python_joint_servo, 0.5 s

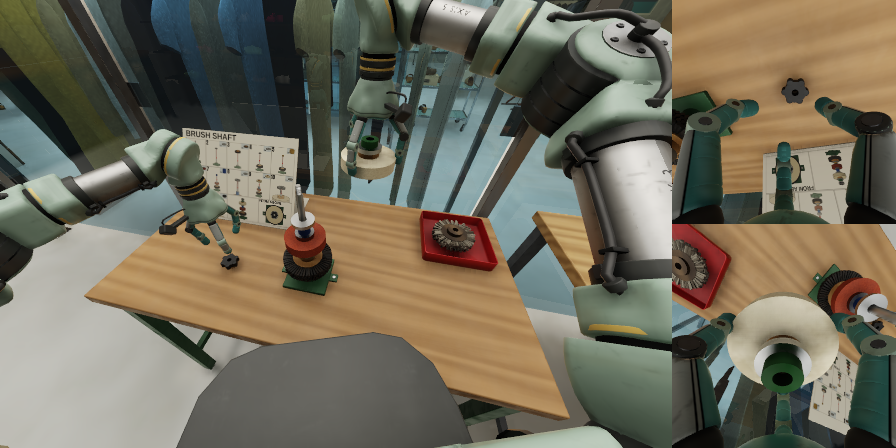R joints 118 21 -98 70 -111 125 107, 558 -134 323, 0 0 -100, 21 98 0, 112, tips 0 -65 148, 56 31 147, -56 31 147. L joints 90 42 -86 89 -124 111 98, 546 238 116, -1 -6 -100, 7 100 -6, 69, tips 0 48 147, 36 -20 147, -34 -20 147. Torso joints 253. Base. Head -7 43. Camera 109 -9 553, 72 -9 -69, -12 -99 0
right.servo_j([2.055, 0.371, -1.711, 1.222, -1.935, 2.188, 1.867])
right.gripper.move(0.112)
right.move_thumb(0.000, -0.065, 0.148)
right.move_index(0.056, 0.031, 0.147)
right.move_middle(-0.056, 0.031, 0.147)
left.servo_j([1.563, 0.725, -1.501, 1.558, -2.168, 1.942, 1.705])
left.gripper.move(0.069)
left.move_thumb(0.000, 0.048, 0.147)
left.move_index(0.036, -0.020, 0.147)
left.move_middle(-0.034, -0.020, 0.147)
torso.move(0.253)
base.move(0.000, 0.000, 0.000)
head.move(-0.120, 0.751)

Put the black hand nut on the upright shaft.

right.servo_j([2.129, 0.162, -1.634, 1.192, -1.882, 2.255, 1.994])
right.gripper.move(0.098)
right.move_thumb(0.000, -0.045, 0.148)
right.move_index(0.024, 0.015, 0.145)
right.move_middle(-0.023, 0.014, 0.144)
left.servo_j([1.478, 0.720, -1.532, 1.537, -2.234, 1.864, 1.738])
left.gripper.move(0.046)
left.move_thumb(0.000, 0.031, 0.145)
left.move_index(0.021, -0.012, 0.143)
left.move_middle(-0.022, -0.012, 0.143)
